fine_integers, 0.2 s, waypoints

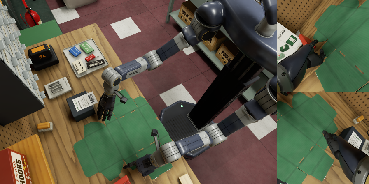R 569 -172 953, -44 3 -90, 89 13 -43, 28, tips 55 104 74, 26 141 101, 4 154 102, -17 145 97, -40 120 88. L 577 142 915, -17 3 -98, -97 19 17, 0, tips 33 -78 95, 27 -143 97, 5 -40 64, -10 -38 59, -22 -38 54. Base. Camera 716 221 1899, -27 -39 -88, -87 50 5
56929,-17241,95310,-18165,-20631,3856,2783,5534,10428,7398,2639,14065,10057,405,15358,10160,-1728,14506,9741,-3956,12039,8843,57733,14218,91524,19176,-23394,-2050,0,3305,-7791,9491,2725,-14342,9707,533,-3993,6432,-995,-3780,5903,-2163,-3770,5440,0,0,0

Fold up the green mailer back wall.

56821,-17232,94337,-18165,-20630,3859,2775,5525,10437,7390,2722,14340,9694,399,15370,10145,-1721,14509,9737,-4008,12254,8551,57697,14168,90458,19176,-23393,-2050,0,3303,-7838,9545,2732,-14339,9712,532,-3994,6422,-1021,-3704,5935,-2133,-3773,5424,1,0,-1
